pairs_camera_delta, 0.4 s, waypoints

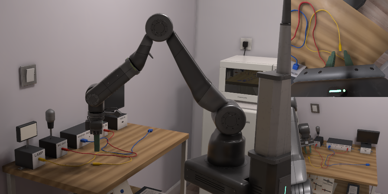R -198 205 1720, -1 97 23, 7 23 -97, 26. Base. Camera 667, 1 -97 -22

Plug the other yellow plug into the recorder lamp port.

position x=-3 y=+64 z=+12 rotation rx=-0.2 ry=+1.5 rz=+0.1 | base forward=+0 left=+0 turn_left=+0.0
